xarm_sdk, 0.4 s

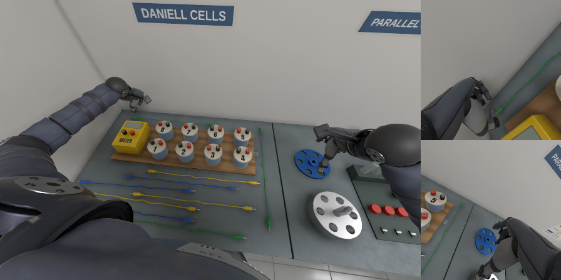R 481 -200 228, 0 0 -100, 100 0 0, 72, tips 15 -12 123, 15 106 124, 6 44 74, -10 40 67, -21 39 60. L 548 571 116, -6 29 -95, -98 -19 1, 10, tips 17 -29 106, 18 -64 108, 6 -43 74, -10 -40 66, -21 -39 60. Base. Camera 119 26 644, 56 21 -80, 35 -94 0
right.set_servo_cartesian([480.5, -199.8, 227.9, 179.8, 0.2, 89.9])
right.set_gripper_position(637)
right.move_thumb(15.1, -12.3, 123.0)
right.move_index(15.3, 105.6, 123.8)
right.move_middle(6.0, 43.7, 74.4)
right.move_ring(-10.0, 40.2, 66.5)
right.move_little(-21.0, 38.7, 59.9)
left.set_servo_cartesian([547.7, 570.5, 115.6, 179.6, 17.5, -79.4])
left.set_gripper_position(86)
left.move_thumb(17.3, -28.9, 106.4)
left.move_index(17.9, -63.7, 107.8)
left.move_middle(6.1, -43.5, 74.2)
left.move_ring(-10.0, -40.2, 66.4)
left.move_little(-21.0, -39.2, 59.6)
base.move(0.0, 0.0, 0.0)

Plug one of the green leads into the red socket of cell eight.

right.set_servo_cartesian([480.7, -199.8, 227.8, 179.9, 0.3, 90.1])
right.set_gripper_position(635)
right.move_thumb(14.9, -12.0, 123.1)
right.move_index(15.6, 105.6, 124.2)
right.move_middle(6.0, 43.7, 74.3)
right.move_ring(-10.1, 40.4, 66.4)
right.move_little(-20.7, 38.6, 60.0)
left.set_servo_cartesian([561.4, 644.2, 55.4, 179.9, 21.6, -77.0])
left.set_gripper_position(74)
left.move_thumb(17.3, -30.9, 105.4)
left.move_index(17.9, -63.9, 107.6)
left.move_middle(6.1, -43.3, 74.5)
left.move_ring(-10.3, -40.2, 65.3)
left.move_little(-21.0, -39.2, 58.6)
base.move(-0.1, 0.0, 0.0)
